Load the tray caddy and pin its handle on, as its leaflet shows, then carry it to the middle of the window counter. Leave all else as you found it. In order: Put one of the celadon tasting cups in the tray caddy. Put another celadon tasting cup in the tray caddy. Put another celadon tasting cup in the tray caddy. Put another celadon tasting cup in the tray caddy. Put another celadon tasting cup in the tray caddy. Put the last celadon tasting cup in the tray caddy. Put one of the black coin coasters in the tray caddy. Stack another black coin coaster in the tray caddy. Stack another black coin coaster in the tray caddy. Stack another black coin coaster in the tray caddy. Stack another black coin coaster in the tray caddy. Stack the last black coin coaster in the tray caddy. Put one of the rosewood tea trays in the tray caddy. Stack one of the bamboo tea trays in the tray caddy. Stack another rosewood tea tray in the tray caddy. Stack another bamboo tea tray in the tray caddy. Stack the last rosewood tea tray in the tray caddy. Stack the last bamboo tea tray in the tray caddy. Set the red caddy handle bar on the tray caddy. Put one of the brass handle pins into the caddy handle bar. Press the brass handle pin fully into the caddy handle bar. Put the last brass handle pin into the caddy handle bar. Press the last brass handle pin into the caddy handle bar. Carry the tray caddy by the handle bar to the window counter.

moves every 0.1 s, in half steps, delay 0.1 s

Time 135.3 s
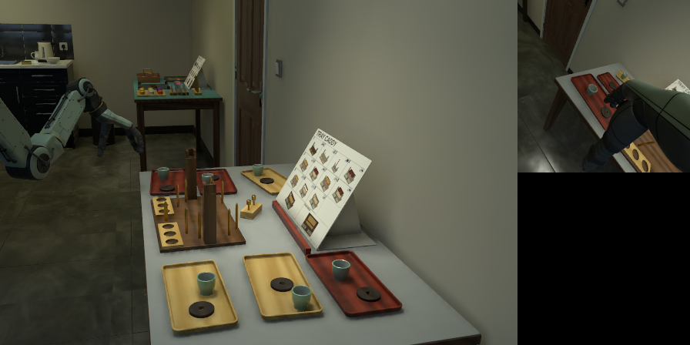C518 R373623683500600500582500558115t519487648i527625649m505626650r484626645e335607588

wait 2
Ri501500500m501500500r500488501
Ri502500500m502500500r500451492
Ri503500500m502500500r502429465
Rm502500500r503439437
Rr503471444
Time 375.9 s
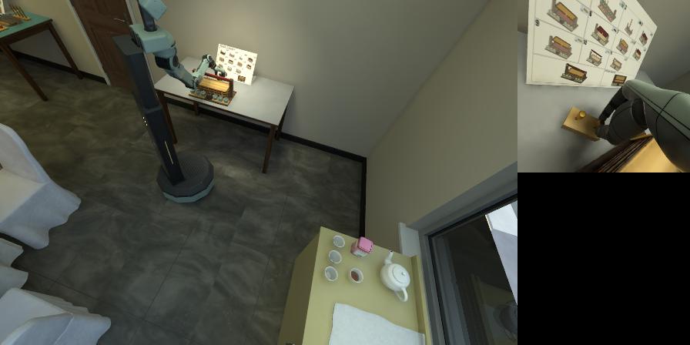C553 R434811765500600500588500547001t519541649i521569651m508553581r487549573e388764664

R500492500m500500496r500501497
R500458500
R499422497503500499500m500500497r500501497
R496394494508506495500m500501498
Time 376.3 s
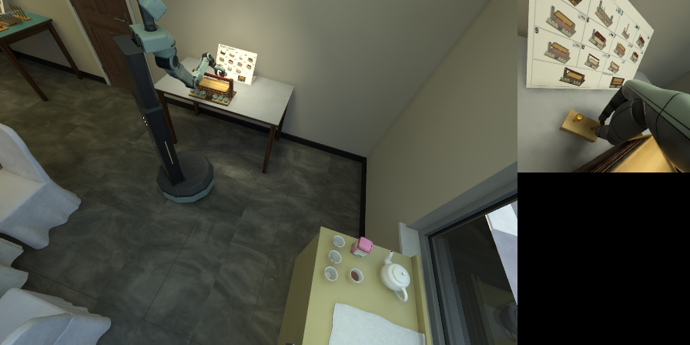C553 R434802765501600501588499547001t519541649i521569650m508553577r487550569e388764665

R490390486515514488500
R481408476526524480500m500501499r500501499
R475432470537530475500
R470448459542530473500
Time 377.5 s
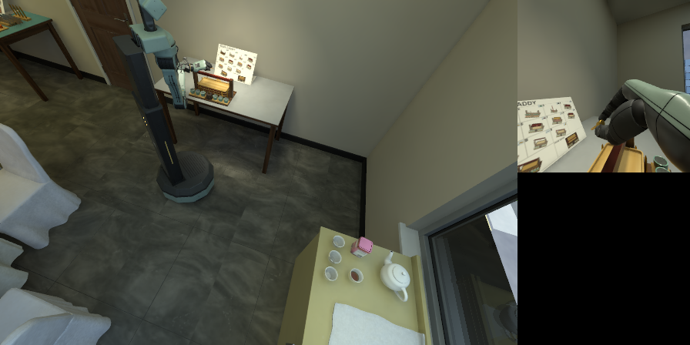C553 R412765731561545565573436475001t519541649i522569650m508554576r487552568e369787617

R417512425533478461500
R407530434527470461500
R402546447520464463500t503514496i502487496
R404556461514460467500
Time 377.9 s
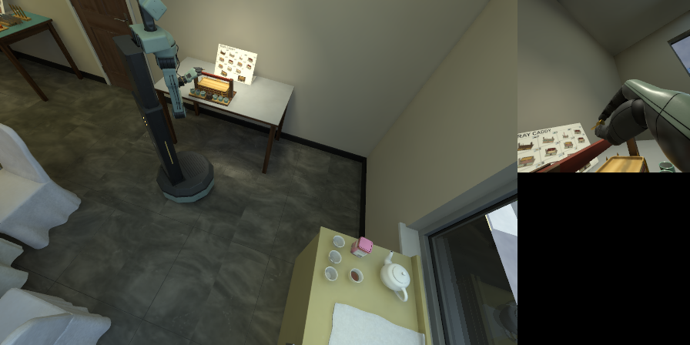C553 R392770717553513584558423475001t519541649i521569650m508554576r487552568e374789593

R407562470508460471500
R426556486504466478500
R449542505502474484500
R477524523502484490500
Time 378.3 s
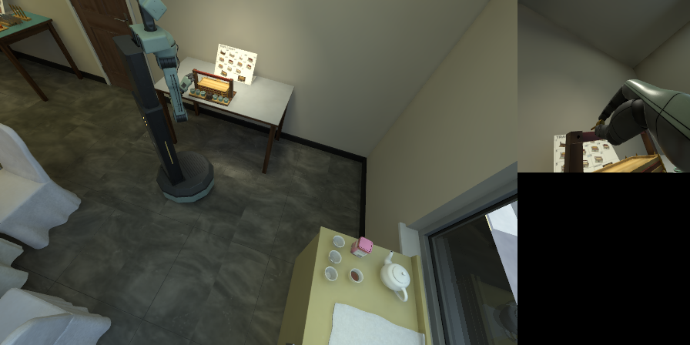C553 R375780714533501594549414484001t519541649i521569651m508554576r487552568e377788587

R498510533
R506504525
R501500509498498499500
hold
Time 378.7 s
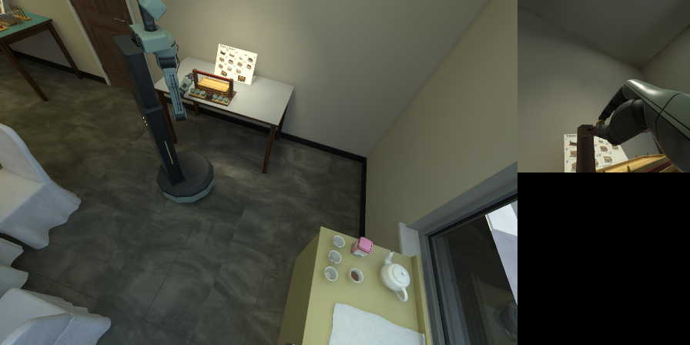C553 R375782719530500595548413486001t519541649i521569651m508554576r487552568e375788590

hold
hold
hold
R504500508503498499500
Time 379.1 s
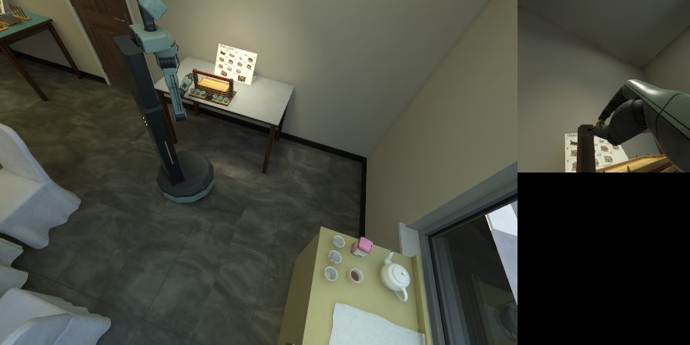C553 R374782719530501596548413486001t519541649i521569651m508554576r487552568e375788590

R505500515504496499500
R505500515
R504500512
R504500512
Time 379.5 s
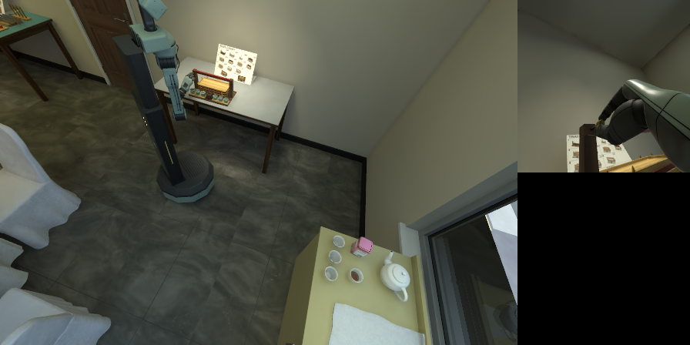C553 R376782722528499596548413485001t519541649i521569651m508554576r487552568e374789592

R503498514
R506498517
R507500522
R508500524
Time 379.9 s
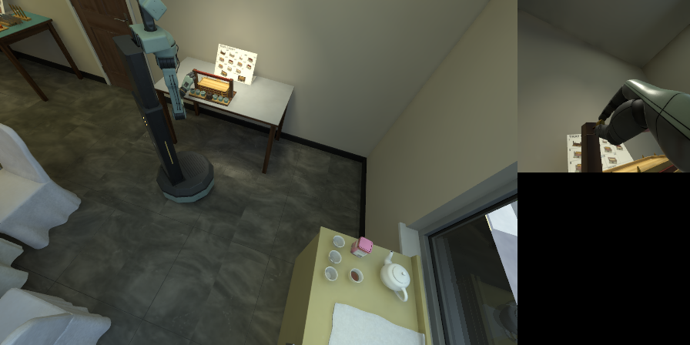C553 R377781726528499596548413485001t519541649i521569651m508554576r487552568e373789595

R507500522
R504500512
hold
hold
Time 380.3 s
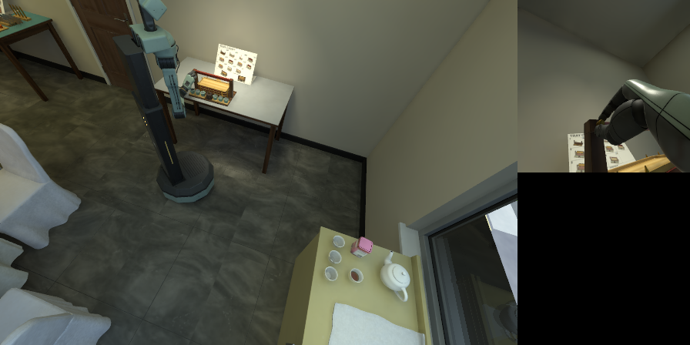C553 R378781729528499596548413485001t519541649i521569651m508554576r487552568e372789598

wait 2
Rt502507498i501493498
Rt500501500i500499500
Rt500499500i500501500
hold
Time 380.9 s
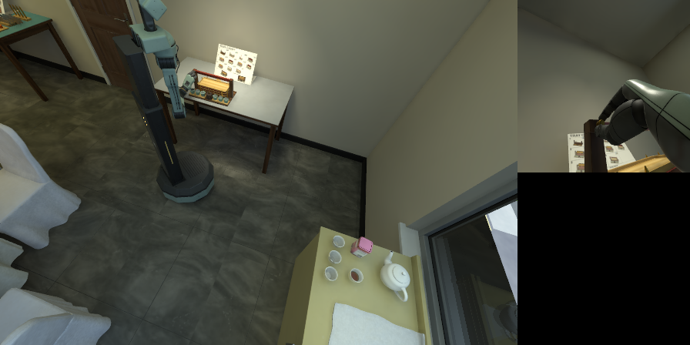C553 R378781729528499596548413485003t519540649i521570651m508554576r487552568e372789597

Rt500499500i500501500
Rt500499500i500501500
Rt500495499i499505499m500500501r500500501
Rt500494499i499506499m500501504r500498505
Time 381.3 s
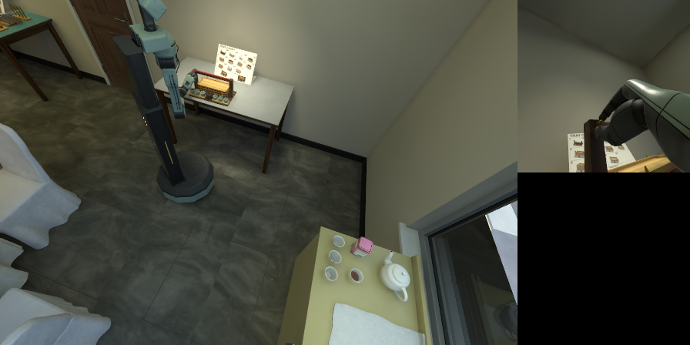C553 R378781729528499596548413485006t519538649i521572651m508554576r487552568e372789597

Rt500496500m500500506r500499506
Rt501500500i500502500m500499505r500499506
R497498490m500498508r500499506
R494494475r500499505
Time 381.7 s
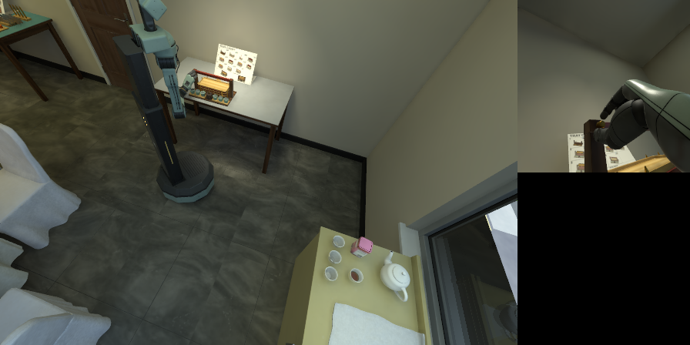C553 R378781728528499596548413485011t519535648i521577650m508553583r487550575e372789597

R498486470t500501500m500501504r500499504
R506476477m500500503
R510476491r500499502
R507488505
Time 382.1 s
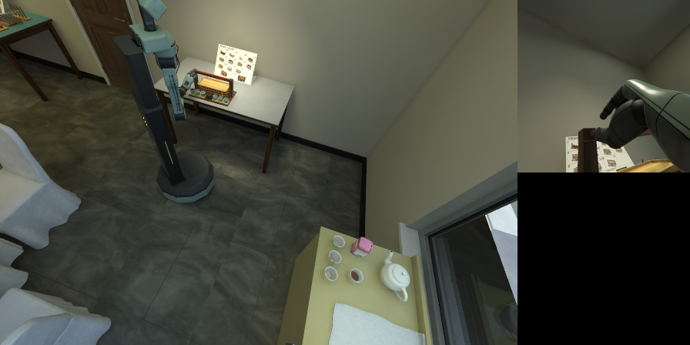C553 R378777724528499596548413485009t520536648i521577650m508552588r487549579e374789591

R504498512
R504502512
R504500508
hold
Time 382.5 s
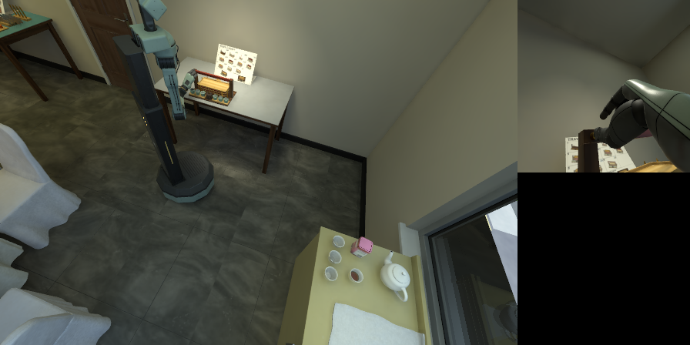C553 R379777726528499596548413485009t520536648i521577650m508552589r487548580e373789593

R501500503
hold
hold
R504492484499506502500
R513480471500512506500t500497501i500502500
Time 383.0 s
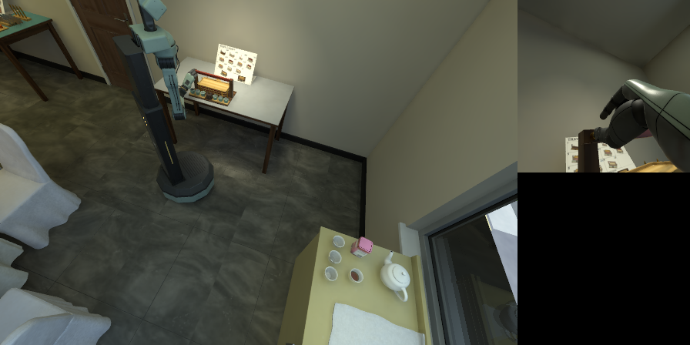C553 R379777725528499596548414485009t520536648i521577650m508552589r487548580e374789592

R544460490501520515500
R573442520498530523500t500498500i499502500
R589438541495536526500
R594446551492536529500
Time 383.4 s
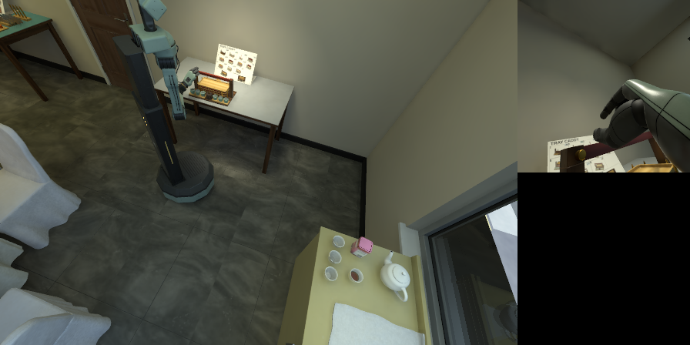C553 R392767725545505589555420477012t519534649i521578650m508552589r487548580e372789599

R592462563483534534500
R588478573474530537500
R577498581465520536500
R568514589459512536500
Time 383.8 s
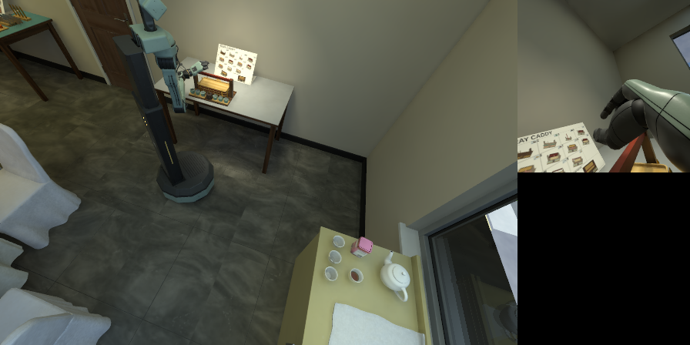C553 R413761740560531574568432473013t519533648i520578650m508552589r487548580e369786623

R558528591454504534500
R547540592450496533500
R538548584448490532500
R528554574448486532500
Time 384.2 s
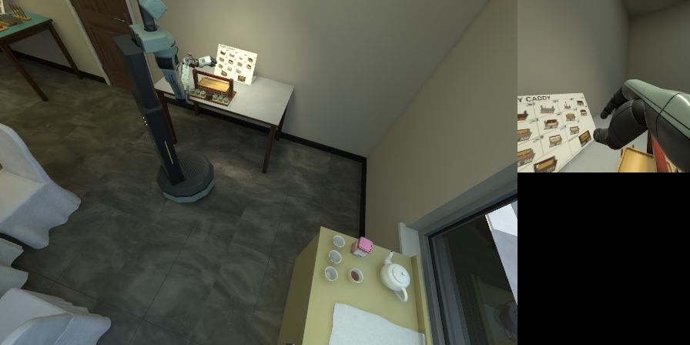C553 R424770759548568555584446494013t519533648i520578650m508552589r487548580e373777647

R519558564448480532500
R514560554450476531500
R510562542451474529500
R507564532453472530500
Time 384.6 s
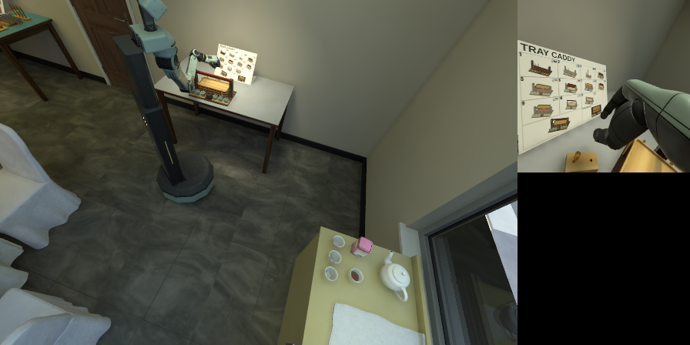C553 R427785771523593528592470524013t519533648i520578650m508552589r487548580e379766664

R504560525460474528500
R502554518468480524500
R500548511479486516500
R499542504492494505500
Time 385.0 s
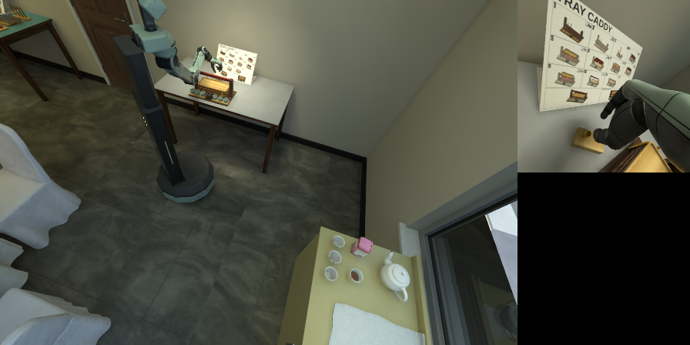C553 R427798775502600502589498545013t519533648i520578650m508552589r487548580e386756673

R501528498497498501500
R501510498
hold
hold
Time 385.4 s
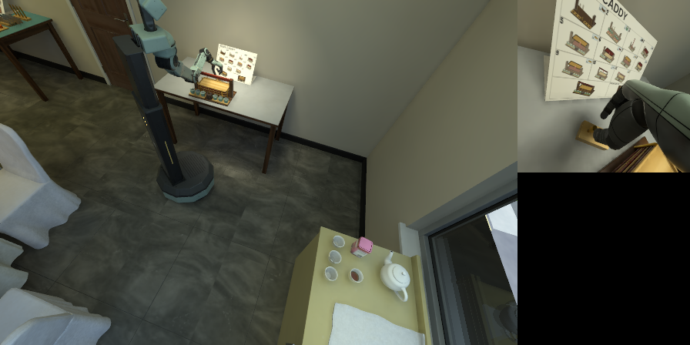C553 R427803775500600500588500547013t519533648i520578650m508552589r487548580e386756673

R498522499
R497542497
R497540497
R498528499
